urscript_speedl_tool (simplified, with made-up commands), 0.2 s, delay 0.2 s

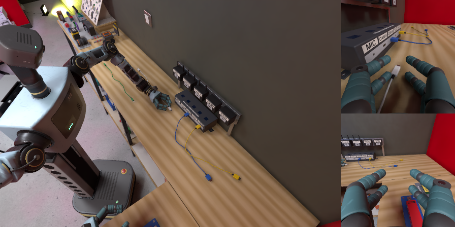R -175 777 139, 86 21 46, 47 0 -88, 44, tips 19 -30 131, 19 30 131, -19 29 131, -19 -30 131. L -26 974 829, 76 21 -61, -63 0 -78, 27, tips 19 22 131, 19 -21 131, -19 -22 131, -19 22 131. Base. Camera 1852, 0 79 62, 100 0 0

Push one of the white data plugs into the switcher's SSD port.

right: speedl(in_tool([0.000, 0.000, 0.000, 0.00, 0.00, 0.00]), a=5)
right: rq_move(155)
right: set_thumb([0.000, 0.000, 0.000])
right: set_index([0.000, 0.000, 0.000])
right: set_middle([0.000, 0.000, 0.000])
right: set_ring([0.000, 0.000, 0.000])
left: speedl(in_tool([0.004, -0.014, 0.005, -0.26, -0.01, 0.05]), a=5)
left: rq_move(193)
left: set_thumb([0.000, 0.000, 0.000])
left: set_index([0.000, 0.000, 0.000])
left: set_middle([0.000, 0.000, 0.000])
left: set_ring([0.000, 0.000, 0.000])
set_base([0.000, 0.000, 0.00])
